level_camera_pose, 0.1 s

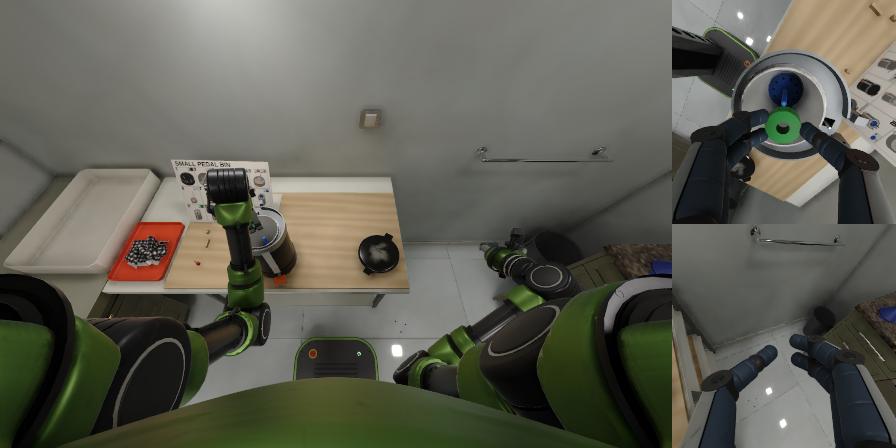R 495 605 296, 52 60 60, 85 -33 -41, 13, tips 0 -16 146, 12 15 146, -12 15 147. L -261 591 378, 1 100 -3, -50 4 87, 32, tips 0 25 145, 12 -24 147, -12 -24 146. Base. Head 0 58. Camera 1762, 0 85 53, 100 0 0
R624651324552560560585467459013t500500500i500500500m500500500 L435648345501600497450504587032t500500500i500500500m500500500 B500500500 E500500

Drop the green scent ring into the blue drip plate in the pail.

R624651324552560560585467459014 L439651347502600497452503588017t500493498i500505498m500505499
